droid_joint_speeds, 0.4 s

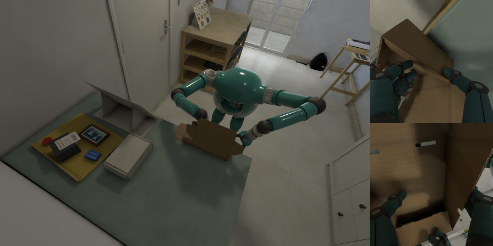R joints 109 49 -54 87 -72 96 69, 510 -32 885, -24 33 -91, -96 2 27, 100, tips 0 -59 145, 12 59 147, -12 58 146. L joints 159 73 -126 106 -48 43 84, 551 113 923, 20 -46 -87, 75 64 -16, 56, tips 0 33 144, 12 -44 147, -12 -36 146. Torso joints 327. Base. Camera 1229 69 1794, -61 -25 -75, -45 89 7

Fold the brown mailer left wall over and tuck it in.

[0.00, 0.00, 0.00, 0.00, 0.00, 0.00, 0.00, 0.23, 0.000, 0.000, 0.000, 0.000, 0.000, 0.000, 0.000, 0.000, 0.000, 0.06, -0.10, 0.05, 0.02, -0.21, 0.18, 0.45, 0.46, 0.000, 0.011, -0.005, 0.000, 0.000, -0.008, 0.000, -0.004, -0.008, -0.001, 0.000, 0.000, 0.000]
